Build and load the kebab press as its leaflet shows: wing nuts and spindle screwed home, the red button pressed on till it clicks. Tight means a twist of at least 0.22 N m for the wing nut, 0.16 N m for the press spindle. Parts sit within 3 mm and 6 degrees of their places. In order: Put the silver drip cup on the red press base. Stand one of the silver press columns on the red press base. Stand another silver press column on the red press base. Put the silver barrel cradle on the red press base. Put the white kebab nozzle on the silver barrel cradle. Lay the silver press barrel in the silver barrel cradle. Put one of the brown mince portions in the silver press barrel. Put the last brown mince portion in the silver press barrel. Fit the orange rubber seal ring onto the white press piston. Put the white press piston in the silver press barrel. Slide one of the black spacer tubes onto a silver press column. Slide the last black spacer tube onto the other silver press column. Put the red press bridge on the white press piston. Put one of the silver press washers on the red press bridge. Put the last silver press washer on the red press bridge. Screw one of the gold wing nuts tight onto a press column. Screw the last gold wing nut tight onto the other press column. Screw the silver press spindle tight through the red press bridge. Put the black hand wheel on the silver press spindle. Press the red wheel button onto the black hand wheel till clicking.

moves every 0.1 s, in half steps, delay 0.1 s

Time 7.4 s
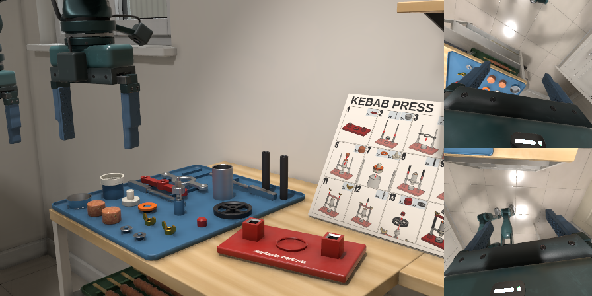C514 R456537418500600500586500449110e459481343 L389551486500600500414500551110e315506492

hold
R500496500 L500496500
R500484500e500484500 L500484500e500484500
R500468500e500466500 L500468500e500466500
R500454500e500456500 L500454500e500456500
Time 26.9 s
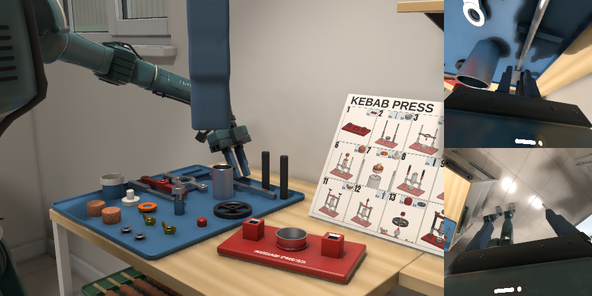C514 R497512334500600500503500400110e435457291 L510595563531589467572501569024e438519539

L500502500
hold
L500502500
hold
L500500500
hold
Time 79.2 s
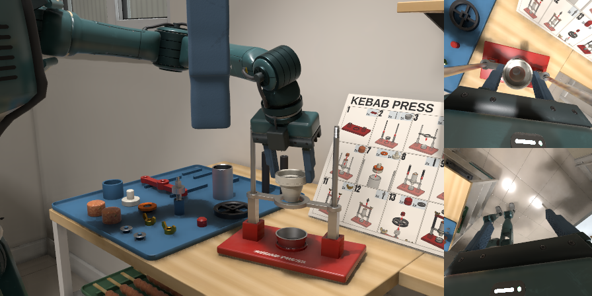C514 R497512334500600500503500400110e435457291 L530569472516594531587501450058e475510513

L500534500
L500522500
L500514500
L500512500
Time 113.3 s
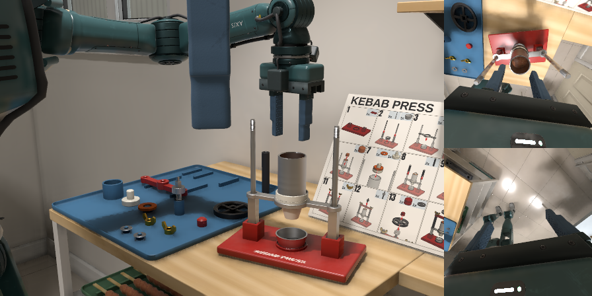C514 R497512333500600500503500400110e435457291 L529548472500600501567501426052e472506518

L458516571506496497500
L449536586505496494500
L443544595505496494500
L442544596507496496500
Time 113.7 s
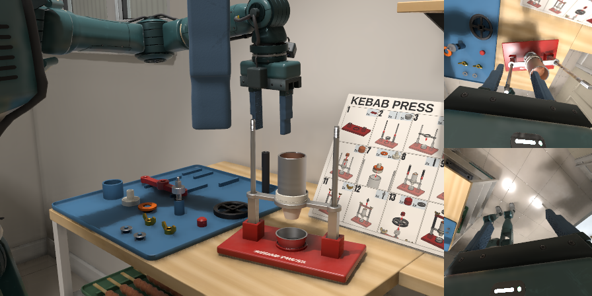C514 R497512334500600500503500400110e435457291 L519551489504600505569501428059e455506533

L441544595507496496500
L438544595505496494500
L432544590505494494500
L426544584507494496500
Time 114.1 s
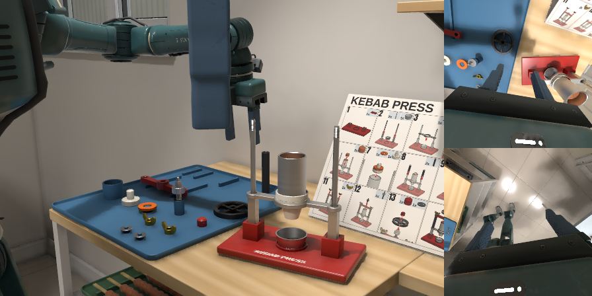C514 R497512333500600500503500400110e435457291 L507560507507599509571501430059e439506541

L419544577507496496500
L413544572505496494500
L406542562505496494500
L401538552505496494500
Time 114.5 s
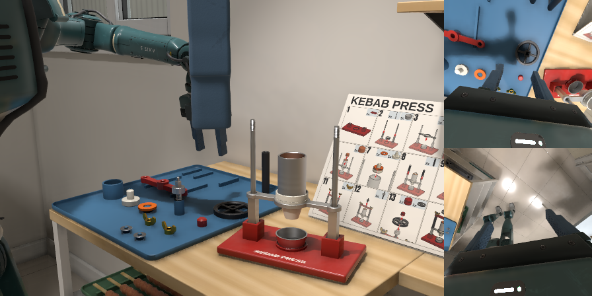C514 R497512334500600500503500400110e435457291 L486571526511598515574501433059e411497547

L396538540504496496500
L396540528504498496500e422456484
L408550513503498497500
L426558496503498497500
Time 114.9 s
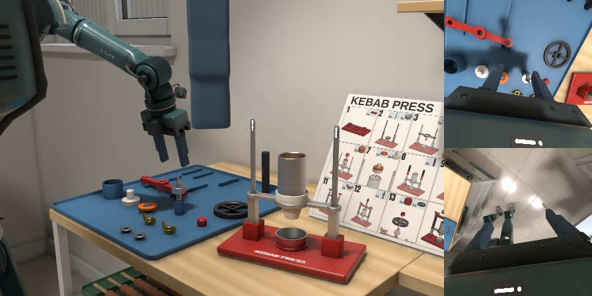C514 R497512333500600500503500400110e435457291 L466578534514597518576501435059e397488545

L447560483
L468552478
L482538481
L490526488
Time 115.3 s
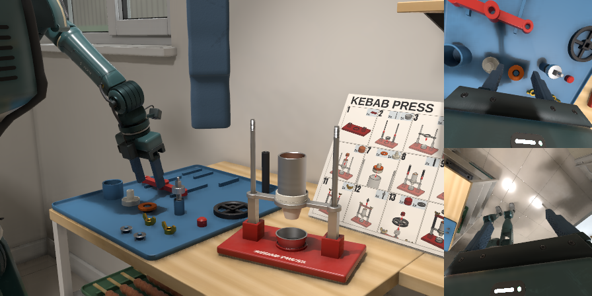C514 R497512333500600500503500400110e435457291 L454591531516597520576501435059e396488545

L494516492
L497512494
L498508496
hold
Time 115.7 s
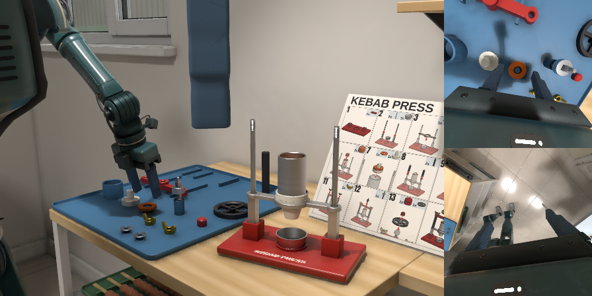C514 R497512334500600500503500400110e435457292 L453594529515597520576501436059e398489545

hold
L499502499
hold
L500500500
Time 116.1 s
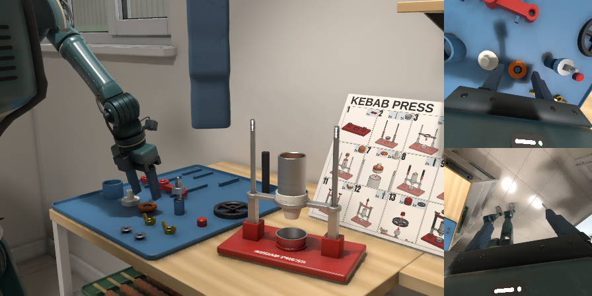C514 R497512333500600500503500400110e435457292 L452595529515597520576501435059e398489546

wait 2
L501508501
L503516503
L501522501
L501524501
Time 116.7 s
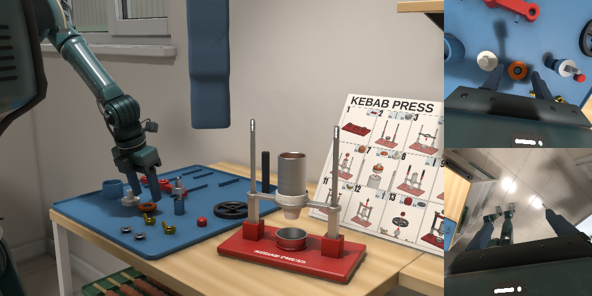C514 R497512334500600500503500400110e435457292 L453597529515597520577501436059e400491546

L500520500
L500514500
hold
hold
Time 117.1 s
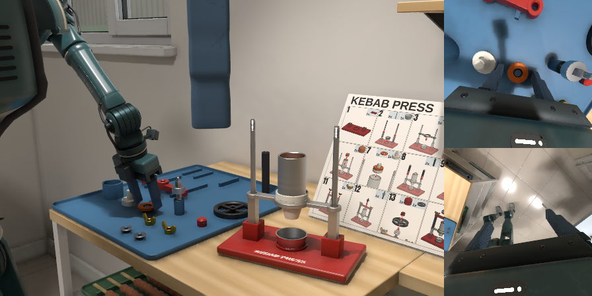C514 R497512334500600500503500400110e435457292 L453601529515597520576501435059e402493546

L500500500499500501475
hold
L500500500500500500500
hold
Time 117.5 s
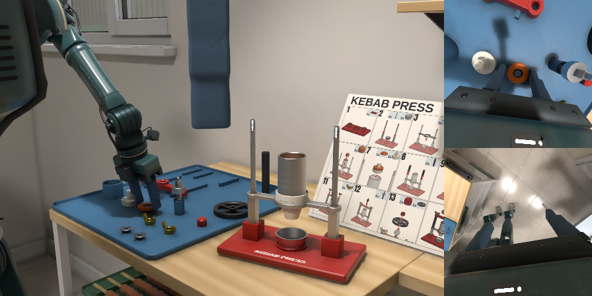C514 R497512333500600500503500400110e435457292 L453601529515597519576501436046e402493546

hold
hold
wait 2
L500488503
L500474503500498500500
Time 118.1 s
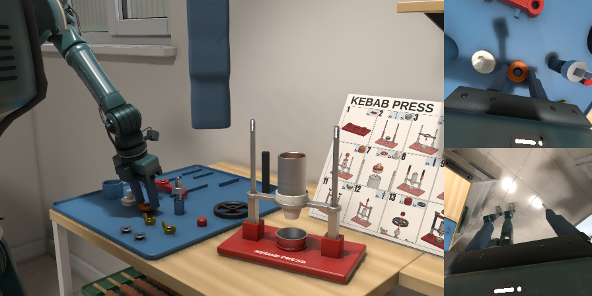C514 R497512334500600500503500400110e435457291 L453600529515597519576501436042e402492546

L492462506500494500500
L485460513500486500500
L471470528500472500500
L462484541500462500500
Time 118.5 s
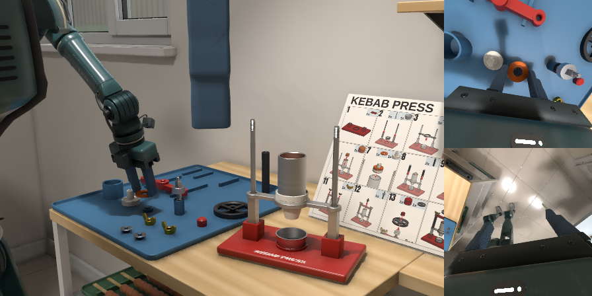C514 R497512333500600500503500400110e435457292 L449593533513597521584501445042e395486544

L460492539500462500500
L464494535500466500500e470486491
L472494526500476500500
L484498517500484500500
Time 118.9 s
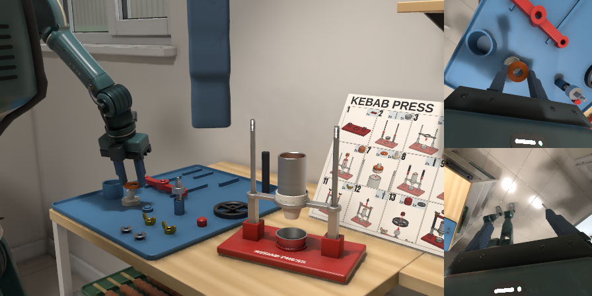C514 R497512334500600500503500400110e435457291 L442591540508597523594501466042e390483543

L490502510500490500500
L495504506
L497506503501498499500
hold
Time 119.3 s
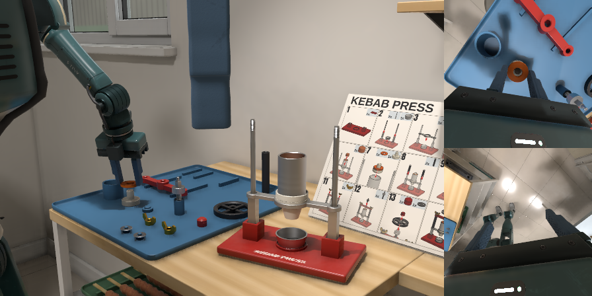C514 R497512334500600500503500400110e435457291 L440592542506597524596500472042e388483542

hold
L500502500
hold
hold
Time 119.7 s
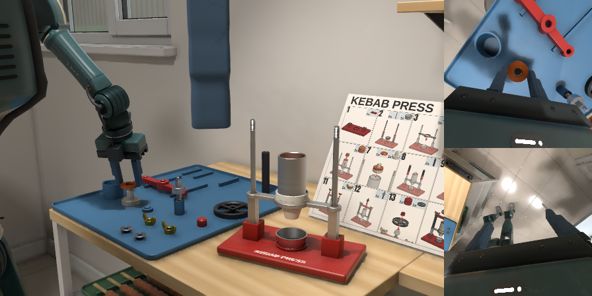C514 R497512333500600500503500400110e435457291 L440592542507597524596500472042e389483542

hold
L501502499
L503506497499500501500
L501510496500500503500
L501510496
L500510497
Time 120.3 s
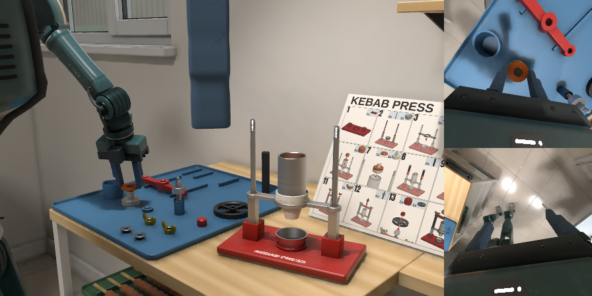C514 R497512334500600500503500400110e435457291 L440593541506597524596501472042e390484543

L500510500
L500512500
L500512500
L500512500
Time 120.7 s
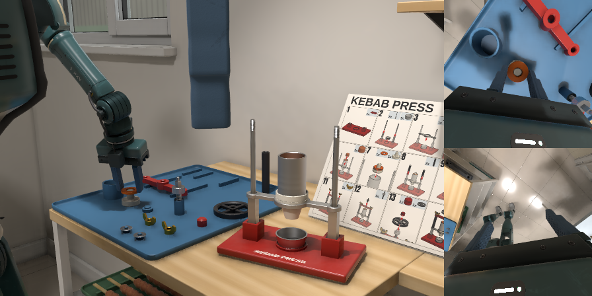C514 R497512334500600500503500400110e435457291 L440596541505597524596502472042e392485544

L500512500
L500512500
L500510500
L500510500
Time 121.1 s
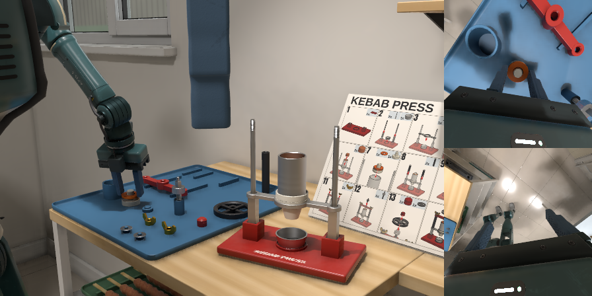C514 R497512334500600500503500400110e435457291 L440598541505597524596502472042e394487544

L500510500
hold
hold
L500500500500500500500
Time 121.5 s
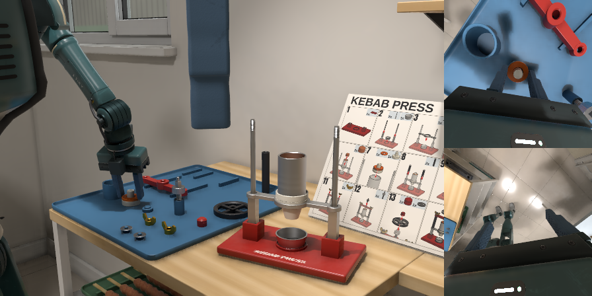C514 R497512333500600500503500400110e435457291 L440600541506597525596501472042e394488545

hold
hold
hold
hold
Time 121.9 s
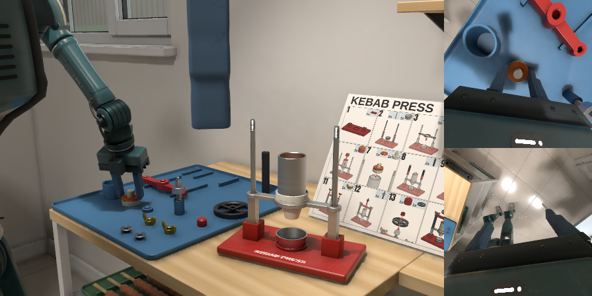C514 R497512334500600500503500400110e435457291 L440600541506597525596501472042e394488545

L501500501500500500515
L500500500500500500510
L500502500
hold
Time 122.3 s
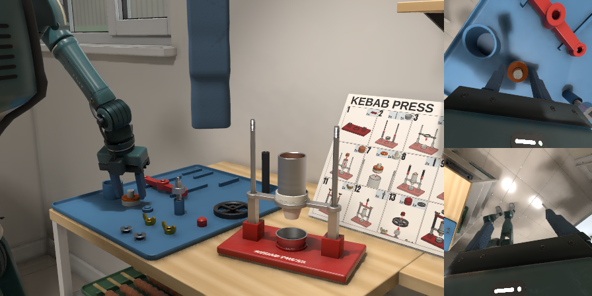C514 R497512334500600500503500400110e435457291 L440600541506597525596501472052e394488545

L500500500
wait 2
L499498501
L499496501497500500500
L500494503
L500494503
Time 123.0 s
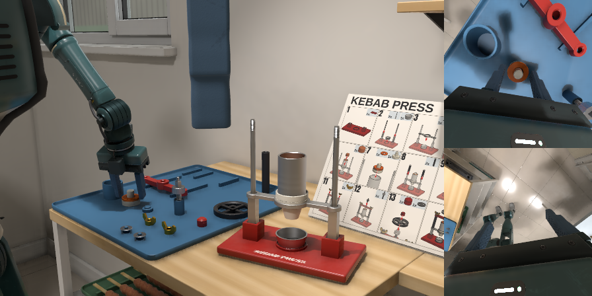C514 R497512334500600500503500400110e435457291 L440599541506597524596501472052e394487544

L499496501
hold
hold
L500500500500500500460
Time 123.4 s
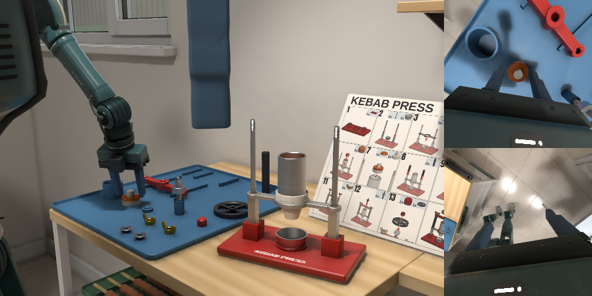C514 R497512334500600500503500400110e435457291 L440598542506597523596501472052e393487544

L500500500500500500460
L500500500500500500462
hold
hold
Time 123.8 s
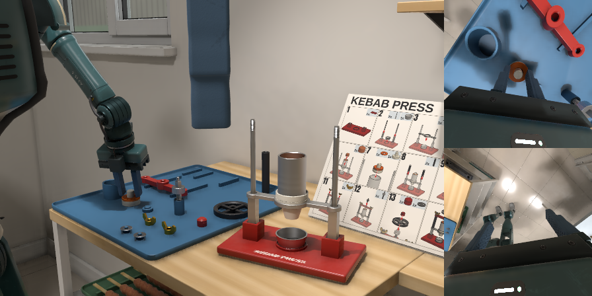C514 R497512334500600500503500400110e435457291 L440598542506597523596501472029e393487544

hold
hold
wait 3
L500484500
L503468500
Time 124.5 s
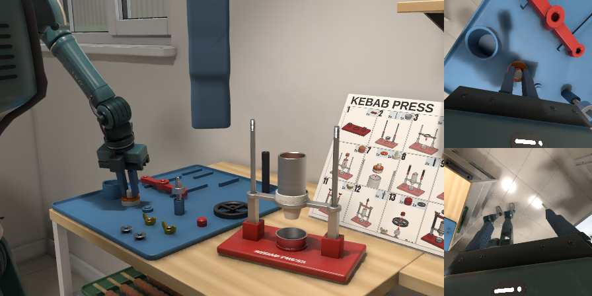C514 R497512334500600500503500400110e435457291 L440598542506597523596501472017e393487544

L517460502500502500500
L538460506500504500500
L570466511499506501500
L597472514499510501500
